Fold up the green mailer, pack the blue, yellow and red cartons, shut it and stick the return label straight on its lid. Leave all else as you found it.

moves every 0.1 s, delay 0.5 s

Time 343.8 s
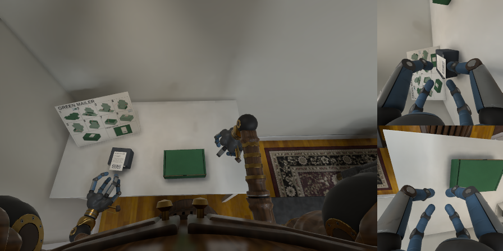C561 R551736348483599500427488568045t500468679i532500679m500532679r467500679e568676245 L394759314518526595568566469055t500537679i537500679m500463679r463500679e448669210

hold
R500499499 L501500500
R501499499
hold
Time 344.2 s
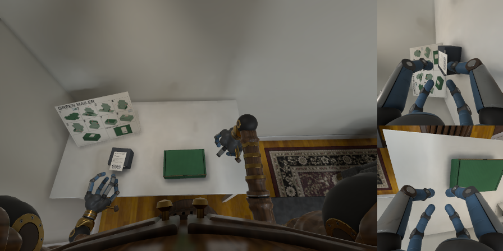C561 R551736348483599500427488568045t500468679i532500679m500532679r467500679e568676245 L394759314517526595568566469055t500537679i537500679m500463679r463500679e447670210

hold
L499509510500506498500
L499517521500511497500
L500518527500511497500
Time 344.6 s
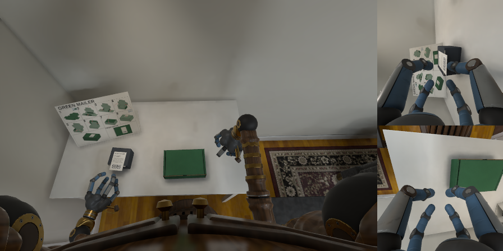C561 R551735348483599500427488568045t500468679i532500679m500532679r467500679e568676245 L394759315517526595568566469055t500537679i537500679m500463679r463500679e448670210

L501516525500508498500
L505510521499505499500
L506505515
L504501506
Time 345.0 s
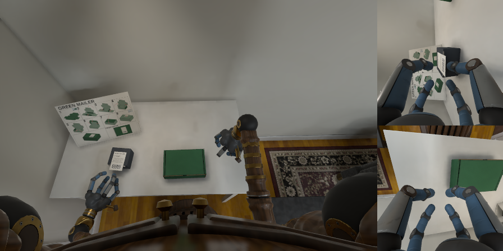C561 R551735349483599500427488568045t500468679i532500679m500532679r467500679e568676246 L394763319526525593567565464055t500537679i537500679m500463679r463500679e441672219

L502499501
hold
hold
hold
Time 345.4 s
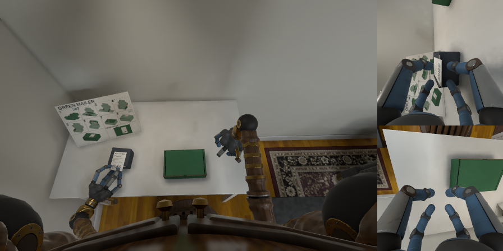C561 R552735348483599499427488568045t500468679i532500679m500532679r467500679e569676244 L396768327534525591565563458055t500537679i537500679m500463679r463500679e436675230

hold
hold
L500499499
hold
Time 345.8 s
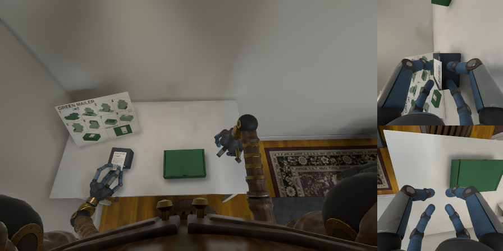C561 R551735348483599500427488568045t500468679i532500679m500532679r467500679e568676245 L396768329534525591565563458055t500537679i537500679m500463679r463500679e436675231

hold
hold
Lt500486502i490500501m500510501r510500501
hold
Lt500486502i490500501m500510501r510500501
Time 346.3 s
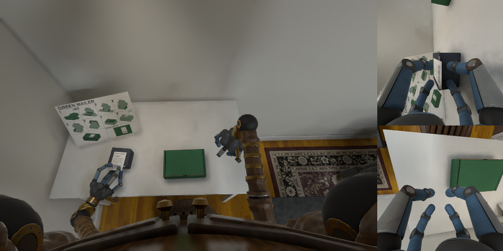C561 R551735348483599500427488568045t500468679i532500679m500532679r467500679e568676245 L396768329534525591565563458055t500537679i537500679m500463679r463500679e436675231

Lt500483498i490500500m500510500r510500500
Lt500486497i490500500m500510500r510500500
Li489500499m500512498r512500498
Li487500497m500514496r514500496
Lt500499500i486500495m500515494r515500494
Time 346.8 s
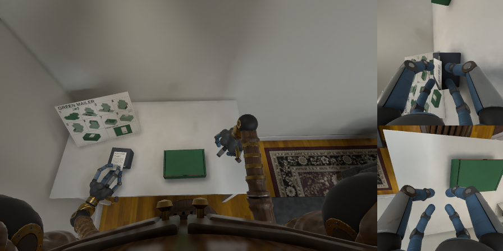C561 R551735348483599500427488568045t500468679i532500679m500532679r467500679e568676245 L396768329534525591565563458036t500525681i530500680m500470680r470500681e436675231

Lt500499500i486500494m500515494r513500495
Li484500493m498516493
hold
Li486500493
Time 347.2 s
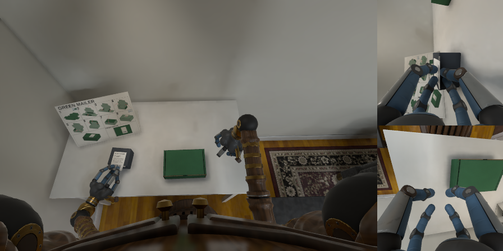C561 R551735348483599500427488568045t500468679i532500679m500532679r467500679e568676245 L396768329534525591565563458009t500511679i519500680m500482680r482500680e436675231

L501498500
L501493500t500495498
L501487501
L501483501
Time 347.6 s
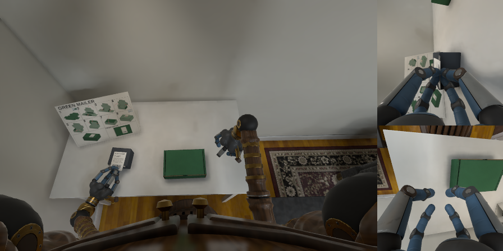C561 R551735348483599500427488568045t500468679i532500679m500532679r467500679e568676245 L396768329534525591565564458004t500512680i512500679m501488679r488501679e436675231

L501482500
L501479501t500496497r515498490e503496482
L501475502t500494496r520497487e503495480
L501472503501500500500t500492494e504495481
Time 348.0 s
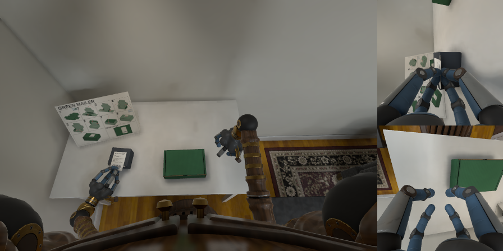C561 R551735348483599500427488568045t500468679i532500679m500532679r467500679e568676245 L396766329534525591565563458003t500512680i511501679m500489679r488501679e437675228

L500472502t500490493r520496487e504495483
L501472502t500488493r520495487
L501474502t500486492
L501483501
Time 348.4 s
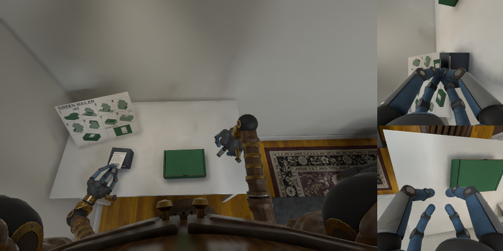C561 R551735348483599500427488568045t500468679i532500679m500532679r467500679e568676245 L396757330534526591565563458003t500512680i510501679m499490679r489501679e439673219

hold
hold
hold
B500499500
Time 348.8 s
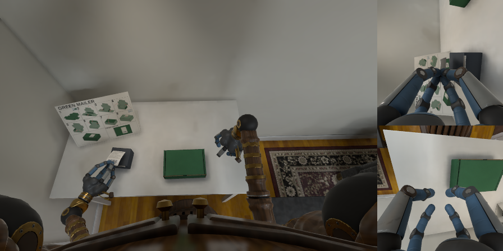C561 R551736348483599500427488568045t500468679i532500679m500532679r467500679e568676245 L396745331534526591565563458003t500511679i510500679m500489679r489500678e441670212

L501499499 B497493500
B491481500
B484468500
R506500497500500501500 B480458500
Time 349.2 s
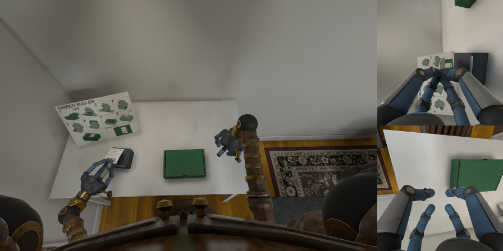C561 R551735348483599500427488568045t500468679i532500679m500532679r467500679e568676245 L396743332534525591565563458002t500510679i510500679m500489679r489500678e441670212

B476450500
B475447500
B475448500
B478453500
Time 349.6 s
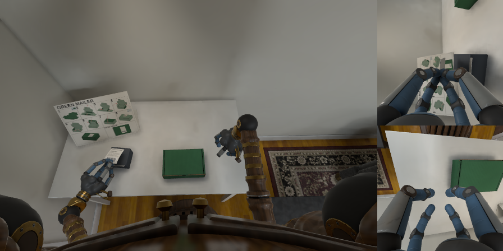C561 R553735347484599499427488568045t500468679i532500679m500532679r467500679e574676242 L398743331534525591565563458002t500510678i510500679m500489679r489499678e447670209

R496499501 B481460500
B487471500
B493484500
hold
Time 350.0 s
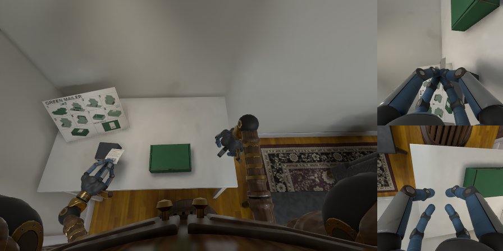C561 R551736348482598499427487568045t500468679i532500679m500532679r467500679e570676245 L396742332534525591565564458002t500510678i510500679m500489679r489499678e443670211

hold
hold
hold
hold
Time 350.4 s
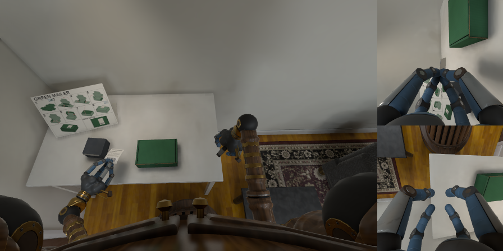C561 R550735349482598499427487568045t500468679i532500679m500532679r467500679e566676246 L395742332533525591565564459002t500510678i510500679m500489679r489499678e439670213

hold
hold
hold
hold
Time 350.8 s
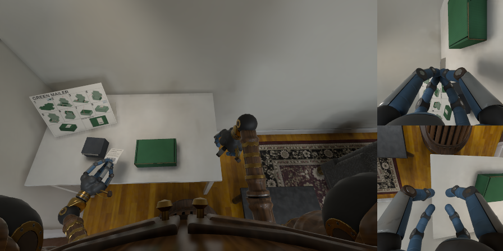C561 R552735348483599499427488568045t500468679i532500679m500532679r467500679e569676245 L397743332534525591565563458002t500510678i510500679m500489679r489499678e442670211

L499500500
R489500502 L509501502
R466501509501500499500 L529502508500498500500
R449501515501500498500 L544503513500497500500
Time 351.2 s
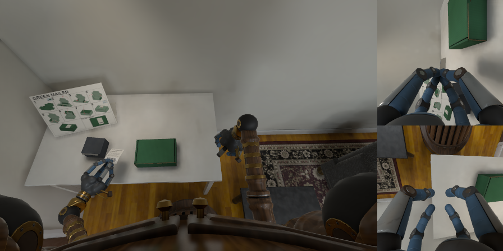C561 R551736348483598499427488568045t500468679i532500679m500532679r467500679e568676246 L396743332534525591565564458002t500510678i510500679m500489679r489499678e440670212

R443501517501500498500 L549504515500497500500
R442501517501500498500 L549504515500497500500
R442502517501500498500 L549504514500497500500e514495491
R442501517502500498500 L548504514501497500500e507495491
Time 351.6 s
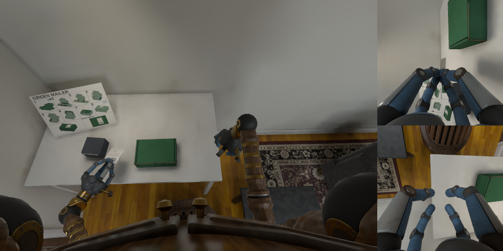C561 R548736349483599499427488568045t500468679i532500679m500532679r467500679e568676248 L400743333533525591565563459002t500510678i510500679m500489679r489499678e443670210

R443501516502500498500 L548504514501498500500e504497493
R443501516 L548504514500498500500e505498496
R442501516501500499500 L548504515500497500500e504499499
R444501516502500498500 L546505513500497500500e503500501
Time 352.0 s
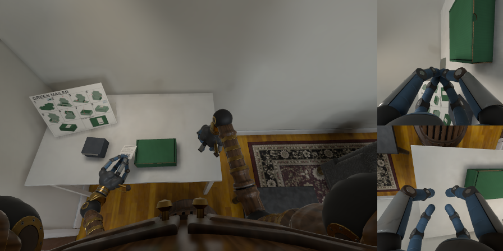C561 R522737357487599500427490568045t500468679i532500679m500532679r467500679e561677260 L420745340529525592567563462002t500510678i510500679m500489679r489499678e451667205

R448501515 L541506511500498500500e503502503
R456500511501500499500 L530506507500499500500e502502505
R466500506502500499500 L515507502e501502505
R474501504502500499500 L504507498500500500500e500502505
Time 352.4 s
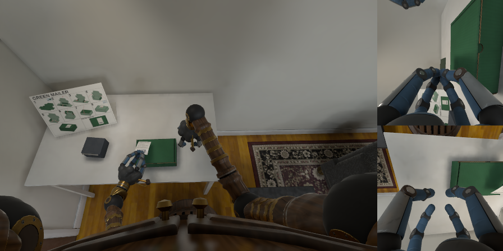C561 R497738365490599502427491567045t500468679i532500679m500532679r467500679e552675275 L441747347525525594569564465002t500510678i510500679m500489679r489499678e453666203

R478502503502500498500 L501508496e497502504
R477501502501500498500 L501508496e496502504
R477501503501500498500 L501509497
R477501504 L501508498
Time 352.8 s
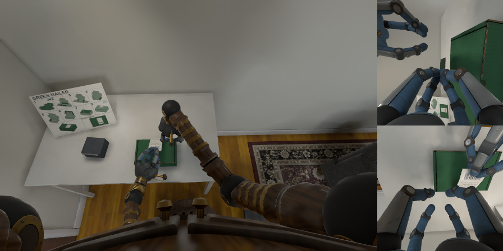C561 R475739371494600503426493567045t500468679i532500679m500532679r467500679e542671286 L456750351522525594570564467002t500510678i510500679m500489679r489499678e455667205

R478502503501500499500 L501508497e498502505
R483501502502500498500 L501506497e496502503
R491499500 L501503498
hold
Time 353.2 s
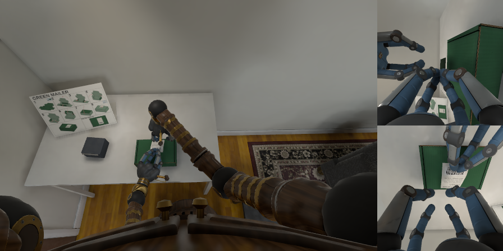C561 R465740373497600505426495567045t500468679i532500679m500532679r467500679e535667292 L456754350522525594570563467002t500510678i510500679m500489679r489499678e454668207

R502498499500500501500
hold
hold
hold
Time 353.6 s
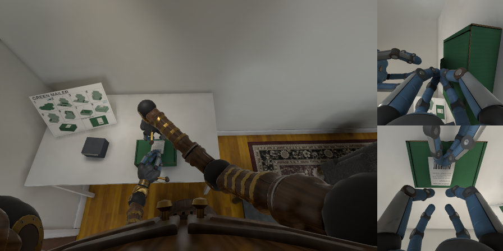C561 R456741374501600507426496567045t500468679i532500679m500532679r467500679e530664296 L457757349522525594570563467002t500510678i510500679m500489679r489499678e454668208

hold
L502499499
R502499499
hold
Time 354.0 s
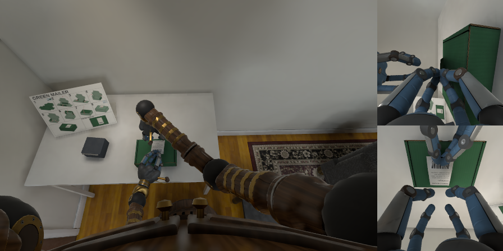C561 R456740375500600507426495567045t500468679i532500679m500532679r467500679e530664296 L457757349522525594570563467002t500510678i510500679m500489679r489499678e454668208

hold
R501511497502500500500 L501500497
R501524494503500500500 L501500496500499500500
R502529492504500501500 L502499495
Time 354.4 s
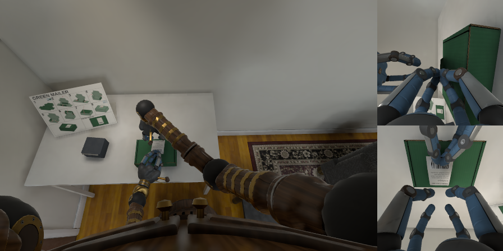C561 R456740374500600507426495567045t500468679i532500679m500532679r467500679e530664296 L457757349522525594570563467002t500510678i510500679m500489679r489499678e454668208

R502527493505500501500 L502499495e497499497
R502523494 Le496499498
R501517495502500500500 L501500497
R501514496
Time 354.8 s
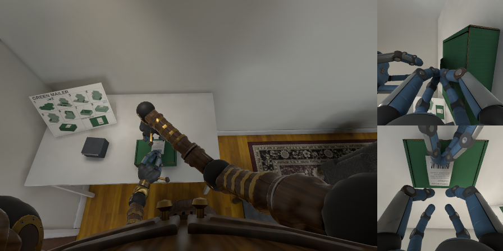C561 R456746374500600509426494567045t500468679i532500679m500532679r467500679e530665294 L457757348521525594570563467002t500510678i510500679m500489679r489499678e455668207

R501512497
R501511498
R501510498
R501506498
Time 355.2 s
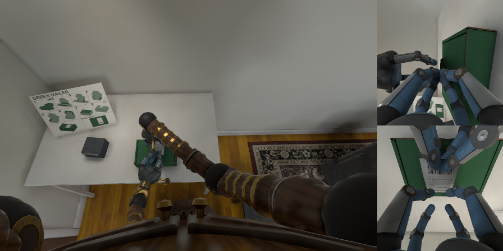C561 R456756372500599514426491567045t500468679i532500679m500532679r467500679e531666292 L457757347521525595570563468002t500510678i510500679m500489679r489499678e454668206

R501501499
Ri501500500 L501499499
hold
R501500499
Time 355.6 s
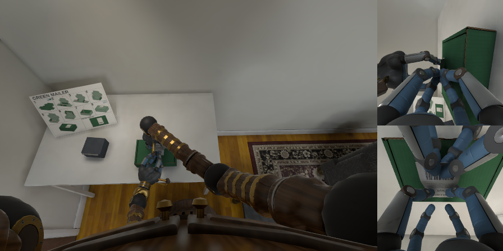C561 R457762371500599514426491567045t500468679i532500679m500532679r467500679e531666292 L457758347521525595570563468002t500510678i510500679m500489679r489499678e454668206

R501504499
R501507499t500499501i502499500
R501507499
Rt500498502i502499501
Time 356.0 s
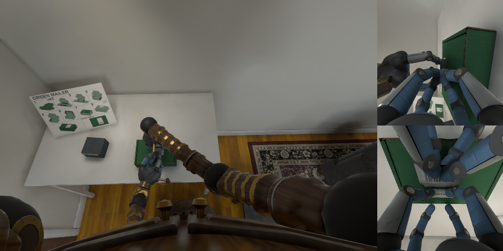C561 R457762371500599514426490567045t500468679i532500679m500532679r467500679e531666292 L457757347521525594570563468002t500510678i510499679m500489679r489499678e454668206

Rt500497502i502499502
Rt500496503
Rt500495503i503499503 Lt500509500i509500501m500492500r496500500
Lt500514499i510500501m500490501r494500500
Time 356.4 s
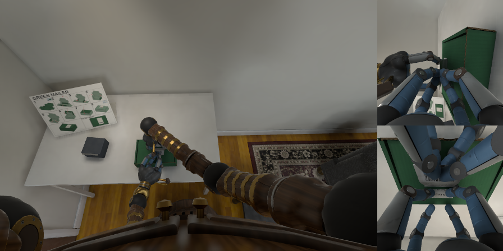C561 R456763371500599514426491567044t500469678i532500678m500532679r467500679e530665294 L457758348521525594570563468002t500510678i511499679m500489679r489499678e454668207

Li510500501m500490501r491499501
Rt500501499i501502499 Lt500515499i510500500m500490500r491495502
Rt500502498i501503499 Lt500515498i510500500m500490500r490488504
Rt500502497i502505499 Lt500519501r491484505
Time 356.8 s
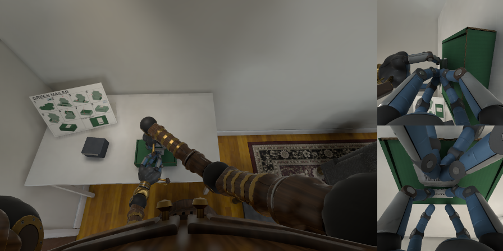C561 R456763372500599513426491567045t500468679i532499679m500532679r467500679e529665294 L457758348521525595570563468003t500511678i511499679m500488679r489500678e454668207

Rt500501497i503505501 L503499498500500500500t500518505r497484504
Rt500499499i505506504
Rt500496502i504502504 Lt500491504r505500501
Rt500495504i502499504 Lr509507499
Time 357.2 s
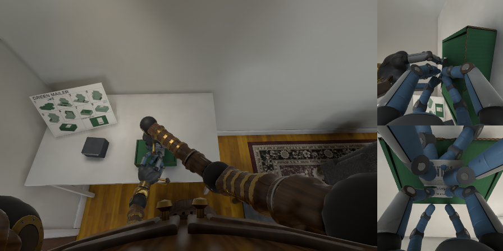C561 R456763371500599513426491567045t500468679i531499678m500532679r467500679e529665294 L457758348521525595570563468024t500521674i522499679m500478679r487506675e454668207

Rt500495506i502496504 Lt500488500r512511496
Rt500495507i505492504 Lr512513494
Rt500493506i508491504 Lr506509494
Rt500491505i510493503 L501499498r497502499
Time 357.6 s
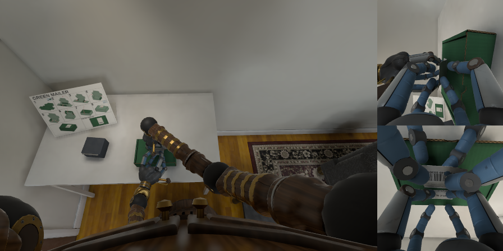C561 R456763371499599513426490567044t500469676i531503677m500532679r467500679e530665293 L457757348521525595570563468046t500537679i528499679m500471680r483494680e454668207

Rt500488502i510498501 L501499493r490492502
L501499488r490484501
L500499485r490484501e499496490
L501499485r498485498e496496490
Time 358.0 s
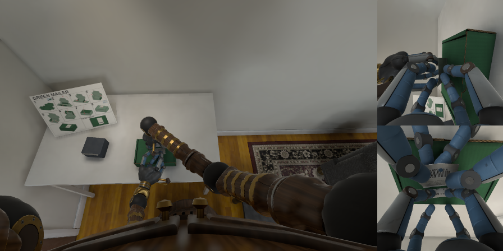C561 R456762372500599513426491567042t500471680i531497680m500532679r467500679e530665294 L457758348521525595570563468035t500525679i528499679m500471680r492508677e454668207

L501499486t500501500r503500501e498496491
L501500486t500502500i501500500r507507500e500496492
L501500485500503500500r507510501e493496491
L500501483499507498500m500499499e483497491
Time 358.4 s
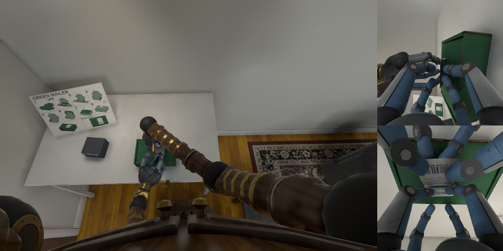C561 R456762372500599513426491567047t500466680i536495679m500532679r467500679e529665294 L457757344521525595570563468035t500525679i528499679m500471680r482495678e454666204

L500504481497513496500e471500495
R503507497 L499509482496518495500e464502501
L502517485494517495500e468505510
L507527488493512495500e478507516
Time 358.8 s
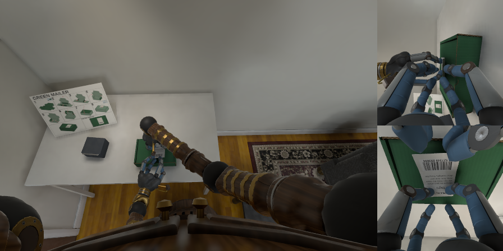C561 R456763372500599513426491567047t500466680i536495679m500532679r467500679e529665294 L458758338522525594570563466036t500527679i529499679m500471680r485497679e452665200

L510529493493508497500
L509527497494505498500
L505521503496503499500
L502515508
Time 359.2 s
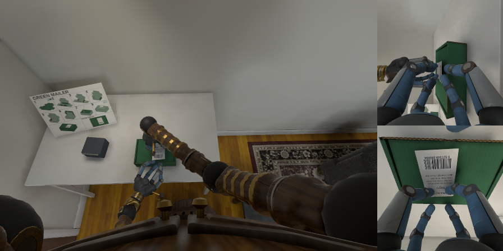C561 R456762372500599513426491567047t500466680i536495679m500532679r467500679e530665294 L459762330544529585564556448037t500527679i529499679m500470679r487500679e440665200

L500508508
hold
hold
hold
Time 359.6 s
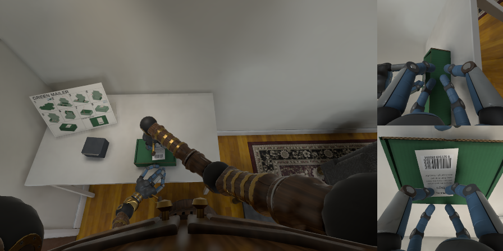C561 R456762372500599513426491567047t500466680i536495679m500532679r467500679e530665294 L462774328552533579562549438037t500527679i529499679m500470679r487500679e436669209

R504507497501502501500
R504507497501503501500
R504507497501504500500
R503507497501504500500
